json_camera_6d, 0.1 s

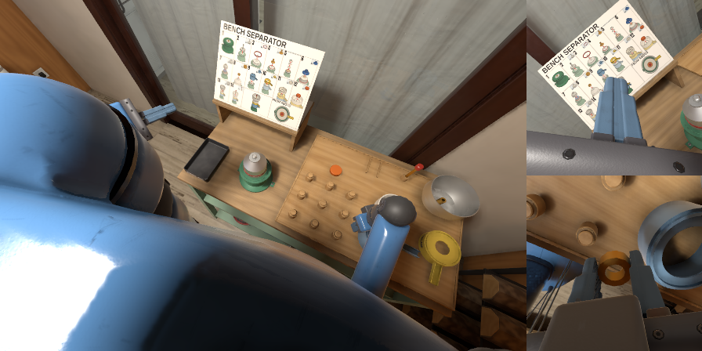R 333 173 718, 3 39 92, 98 -19 5, 32. L -235 -167 527, 71 -51 48, 40 86 32, 0. Base. Camera 882, 0 -44 -90
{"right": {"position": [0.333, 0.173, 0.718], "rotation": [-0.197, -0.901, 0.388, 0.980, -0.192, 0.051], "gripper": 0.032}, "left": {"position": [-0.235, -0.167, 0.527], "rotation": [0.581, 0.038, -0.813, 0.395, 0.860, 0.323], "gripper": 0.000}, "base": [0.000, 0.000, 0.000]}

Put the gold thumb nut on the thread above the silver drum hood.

{"right": {"position": [0.290, 0.140, 0.727], "rotation": [-0.289, -0.887, 0.360, 0.957, -0.273, 0.096], "gripper": 0.000}, "left": {"position": [-0.235, -0.167, 0.527], "rotation": [0.581, 0.039, -0.813, 0.395, 0.860, 0.323], "gripper": 0.000}, "base": [0.000, 0.000, 0.000]}
